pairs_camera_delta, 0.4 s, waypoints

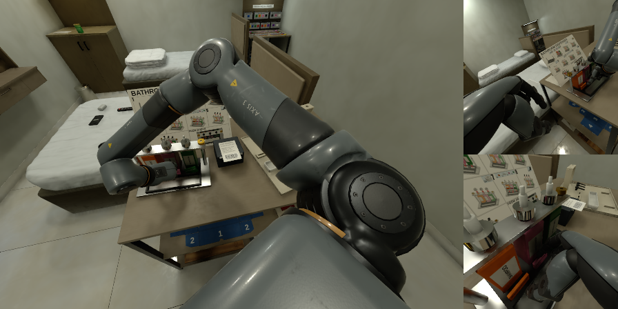R -266 74 609, -37 30 88, 86 -25 45, 37, tips 17 10 124, 27 82 125, 6 44 75, -13 41 66. L -629 63 294, 34 58 74, -15 81 -57, 12, tips 17 -26 124, 25 -67 125, 6 -44 75, -13 -40 66. Base. Head -38 48. Camera 565, 0 -67 -74

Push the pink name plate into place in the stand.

R: position x=+1 y=+5 z=-2 rotation rx=-0.2 ry=-0.1 rz=+0.1 grip=+1 thumb thumb_x=+0 thumb_y=+0 thumb_z=+0 index index_x=+0 index_y=+1 index_z=+0 middle middle_x=+0 middle_y=+0 middle_z=+0 ring ring_x=+0 ring_y=+0 ring_z=+0 | L: position x=+0 y=+0 z=+0 thumb thumb_x=+1 thumb_y=+0 thumb_z=+0 index index_x=+0 index_y=+1 index_z=+0 middle middle_x=+0 middle_y=+0 middle_z=+0 ring ring_x=+0 ring_y=+0 ring_z=+0 | base forward=+0 left=+0 turn_left=+0.0
